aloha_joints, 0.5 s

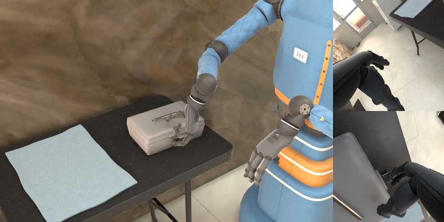R joints 65 13 -61 71 29 -87 -62, 650 -162 85, 49 -68 -54, 4 64 -77, 60, tips 17 8 124, 27 84 125, 6 86 125, -13 41 66. L joints 35 25 -35 112 15 -90 40, 541 171 87, 0 0 -100, -100 0 0, 96, tips 17 13 122, 29 -106 123, 6 -107 125, -18 -107 121. Torso joints 315. Camera 1315 779 895, -48 -70 -54, -82 57 -1
[0.617, 0.440, -0.612, 1.952, 0.259, -1.565, 0.696, 1.00, 0.017, 0.013, 0.122, 0.029, -0.106, 0.123, 0.006, -0.107, 0.125, -0.018, -0.107, 0.121, 1.130, 0.223, -1.066, 1.242, 0.501, -1.515, -1.082, 0.62, 0.017, 0.008, 0.124, 0.027, 0.084, 0.125, 0.006, 0.086, 0.125, -0.013, 0.041, 0.066, 0.315]

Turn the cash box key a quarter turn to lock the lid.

[0.617, 0.440, -0.612, 1.952, 0.260, -1.565, 0.696, 1.00, 0.017, 0.013, 0.122, 0.029, -0.106, 0.124, 0.006, -0.107, 0.125, -0.018, -0.107, 0.121, 1.163, 0.183, -1.074, 1.188, 0.554, -1.539, -1.172, 0.58, 0.017, 0.011, 0.124, 0.027, 0.082, 0.125, 0.006, 0.083, 0.124, -0.013, 0.041, 0.065, 0.315]
